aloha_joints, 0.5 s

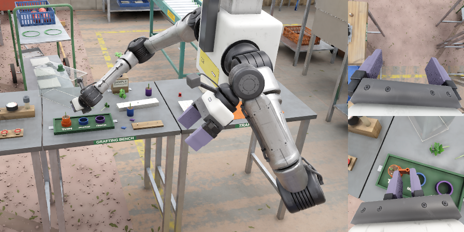R joints 45 45 -76 83 11 -84 -67, 556 -423 110, 37 -67 -65, -87 -49 0, 19. L joints -11 57 63 140 -99 106 14, 301 482 528, 70 -1 -71, -9 -99 -7, 94. Torso joints 500. Camera 547 1211 1020, -23 -83 -51, -97 24 5
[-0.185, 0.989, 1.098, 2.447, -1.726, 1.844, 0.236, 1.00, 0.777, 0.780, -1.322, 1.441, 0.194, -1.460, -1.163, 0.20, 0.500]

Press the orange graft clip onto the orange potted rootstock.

[-0.185, 0.989, 1.098, 2.447, -1.726, 1.844, 0.236, 1.00, 0.795, 0.750, -1.411, 1.313, -0.032, -1.165, -1.225, 0.14, 0.500]
